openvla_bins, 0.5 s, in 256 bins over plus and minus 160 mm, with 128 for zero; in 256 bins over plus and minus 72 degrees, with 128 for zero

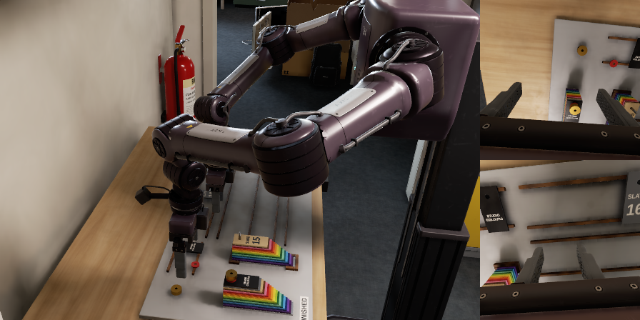R -63 120 1377, -2 87 50, 12 -50 86, 48. L -112 198 1042, -3 86 50, 12 -50 86, 110. Base. Camera 1632, 3 -86 -50

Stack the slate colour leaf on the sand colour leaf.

92 109 206 128 128 128 111 128 128 128 128 128 128 255 128 128 128
